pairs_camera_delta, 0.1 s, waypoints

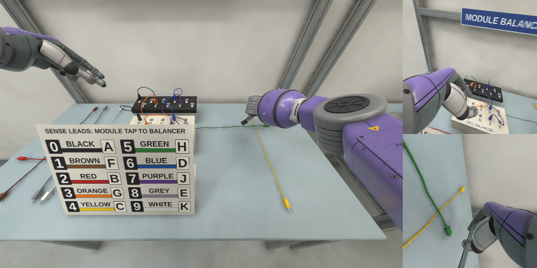R 348 -87 704, 77 45 46, 0 -72 70, 12, tips 15 28 124, 15 66 125, 6 43 74, -10 40 66. L -242 -132 325, 56 31 77, 50 62 -61, 16, tips 15 -25 125, 15 -68 125, 6 -43 74, -10 -40 66. Base. Head 0 46. Camera 512, 0 -70 -72

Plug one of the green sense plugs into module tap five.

R: position x=+0 y=+0 z=+0 grip=+1 thumb thumb_x=+1 thumb_y=+0 thumb_z=+0 index index_x=+1 index_y=+0 index_z=+0 middle middle_x=+0 middle_y=+0 middle_z=+0 ring ring_x=+0 ring_y=+1 ring_z=-1 | L: position x=+0 y=+0 z=+1 rotation rx=-0.1 ry=-0.3 rz=-0.3 grip=-1 thumb thumb_x=+0 thumb_y=+0 thumb_z=-1 index index_x=+0 index_y=+0 index_z=+0 middle middle_x=+0 middle_y=+0 middle_z=+0 ring ring_x=+0 ring_y=+0 ring_z=+0 | base forward=+0 left=+0 turn_left=+0.0
